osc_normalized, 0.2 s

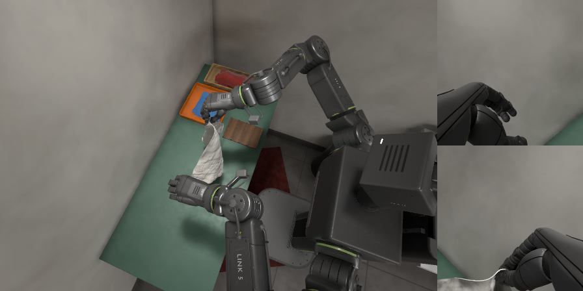R 520 -79 1203, 29 27 -92, 92 18 34, 0, tips 12 32 105, 17 41 105, 4 40 106, -10 39 103, -23 40 92. L 503 129 1197, 38 0 -93, -93 2 -38, 31, tips 13 -18 105, 18 -61 106, 3 -61 106, -11 -59 103, -24 -62 92. Base. Camera 371 216 1783, 14 -37 -92, -94 -35 -1

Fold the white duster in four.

[-0.007, 0.027, 0.023, -0.018, 0.002, -0.013, 1.00, 0.000, 0.000, 0.000, 0.000, 0.000, 0.000, 0.000, 0.000, 0.000, 0.000, 0.000, 0.000, 0.000, 0.000, 0.000, -0.012, 0.036, 0.000, -0.044, 0.017, -0.014, 0.12, 0.000, 0.000, 0.000, 0.000, 0.000, 0.000, 0.000, 0.000, 0.000, 0.002, -0.020, 0.004, 0.003, -0.018, -0.003, 0.000, 0.000, 0.000]
